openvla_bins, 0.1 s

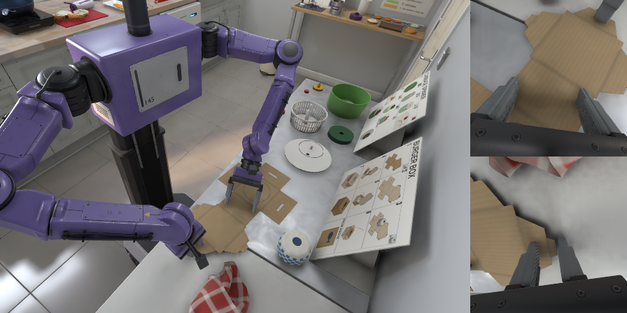R -119 265 752, 9 55 83, -65 67 -37, 29. L 19 162 867, -24 97 6, -96 -25 14, 85. Base. Camera 747, 8 -70 -71

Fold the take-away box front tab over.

129 127 129 120 122 133 79 128 128 128 128 128 128 231 128 128 128
